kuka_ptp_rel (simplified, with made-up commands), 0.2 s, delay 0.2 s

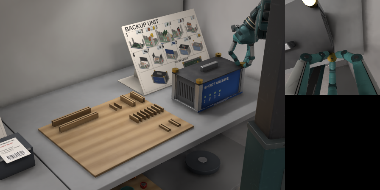R joints 25 34 61 40 -98 89, 542 -143 140, -1 0 -100, -33 -94 1, 20, tips 0 -19 151, 15 9 150, -16 9 150. Torso joints 812. Base. Camera -926 557 816, 87 -17 -46, -19 -98 -1

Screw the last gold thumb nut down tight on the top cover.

PTP_REL {A1 -2.36, A2 -4.54, A3 7.84, A4 -11.10, A5 10.47, A6 24.18}
GRIP(4.7)
SET_thumb({thumb_x 0.0, thumb_y -0.2, thumb_z 0.0})
SET_index({index_x -0.4, index_y 0.4, index_z 0.3})
SET_middle({middle_x -1.8, middle_y 0.9, middle_z 0.2})
